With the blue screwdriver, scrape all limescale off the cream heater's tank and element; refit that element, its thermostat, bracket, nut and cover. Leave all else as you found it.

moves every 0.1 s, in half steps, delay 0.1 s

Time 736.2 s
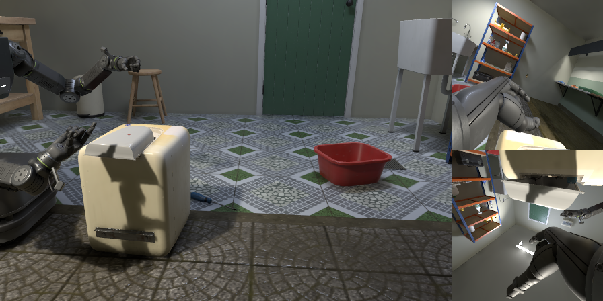C518 R405561495559421483527499596061t512489603i513589604m505536563r492534556l482533550e304587511 L408530628528527408408534481022t512484604i513437606m505464562r492466556l482467550e315565689

hold
hold
L500496500
hold
hold
hold
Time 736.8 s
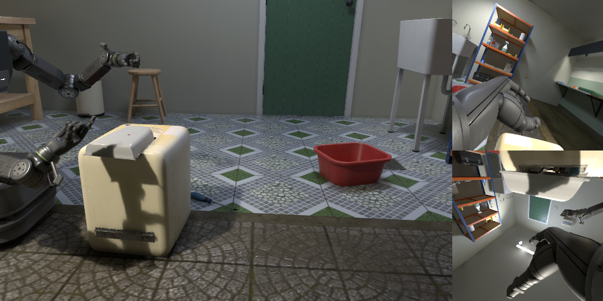C518 R405557495559421483527499596061t512489603i513589604m505536563r492534556l482533550e304582511 L408526628528527408408534481022t512484604i513437606m505464562r492466556l482467550e314561689

R506482515484502496500t500505501i499490501 L511516491506500503500
R512468532469502492500t500511501i499484501 L524534481511500507500
R517458544457504489500t500511501i499485501 L535550472515502512500
R519456548451504488500t500513500i500487500 L538558468518502514500
R519456548449504486500t500512500i500488500 L536560466520502514500
R517458548449504486500t500512500i500495500 L534560464520502514500
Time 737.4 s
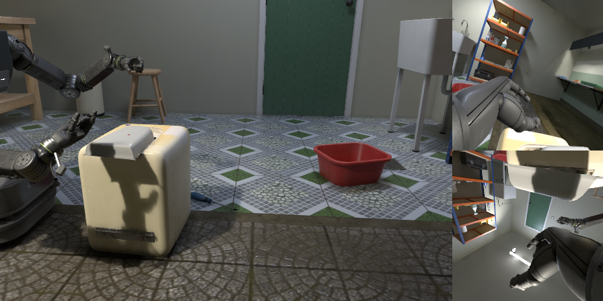C518 R407552501555417496529515594040t513501604i512572605m505536563r492534556l482533550e306580509 L413533624526534410406530484022t512484604i513437606m505464562r492466556l482467550e318560686

R515460546449504484500t500510500i500495500 L533560460522502515500
R513464546449504484500t500510500i501489499m500500499r500500499l500500499 L531560459522504515500
R513466544449502484500t500499500i500498500m500501500r500500499l501500500 L529558457524504515500
R511470544449502484500t500501500r499500500 L525558455524506515500
R509472541450502482500r500500501 L521556454526506515500
